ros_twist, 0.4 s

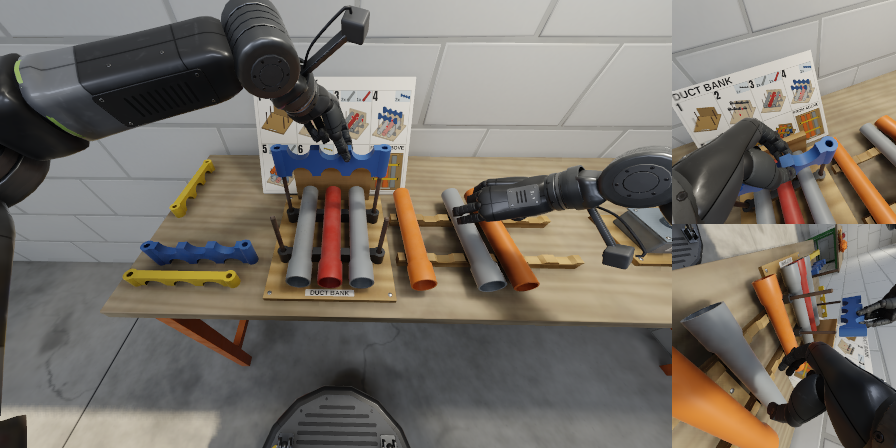R 504 -300 95, 57 -10 -81, 0 99 -12, 49, tips 15 15 125, 24 79 126, 6 79 125, -10 40 66, -21 39 60. L 563 -13 215, -5 -43 -90, -100 2 5, 13, tips 14 -32 126, 21 -60 126, 4 -60 125, -10 -40 66, -21 -39 60. Base. Head 1 39. Camera 167 0 450, 66 1 -75, 1 -100 0

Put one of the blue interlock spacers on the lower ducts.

right_twist: {linear: {x: 0.000, y: 0.000, z: 0.000}, angular: {x: 0.00, y: 0.00, z: 0.00}}
right_gripper: {position: 0.049}
right_thumb: {thumb_x: 0.000, thumb_y: 0.000, thumb_z: 0.000}
right_index: {index_x: 0.000, index_y: 0.000, index_z: 0.000}
right_middle: {middle_x: 0.000, middle_y: 0.000, middle_z: 0.000}
right_ring: {ring_x: 0.000, ring_y: 0.000, ring_z: 0.000}
right_little: {little_x: 0.000, little_y: 0.000, little_z: 0.000}
left_twist: {linear: {x: 0.000, y: 0.000, z: -0.070}, angular: {x: 0.02, y: 0.03, z: 0.00}}
left_gripper: {position: 0.000}
left_thumb: {thumb_x: 0.000, thumb_y: 0.000, thumb_z: 0.000}
left_index: {index_x: 0.000, index_y: 0.000, index_z: 0.000}
left_middle: {middle_x: 0.000, middle_y: 0.000, middle_z: 0.000}
left_ring: {ring_x: 0.000, ring_y: 0.000, ring_z: 0.000}
left_little: {little_x: 0.000, little_y: 0.000, little_z: 0.000}
cmd_vel: {linear: {x: 0.000, y: 0.000}, angular: {z: 0.000}}
head: {pan: 0.00, tilt: 0.00}
